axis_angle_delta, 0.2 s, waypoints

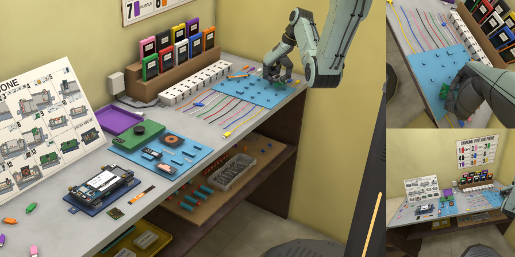R 415 -357 35, -24 -15 -96, 88 39 -28, 0, tips 22 43 129, 25 66 131, 8 53 80, -13 50 71. Camera -282 1248 874, 48 -70 -52, -82 -57 1

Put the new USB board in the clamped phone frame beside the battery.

position: 0.0 0.4 0.4; rotation: 0.19 -0.26 -0.95 0.8; thumb: 0.0 0.3 -0.1; index: 0.0 -0.2 -0.1; middle: 0.0 0.0 0.0; ring: 0.0 0.0 0.0
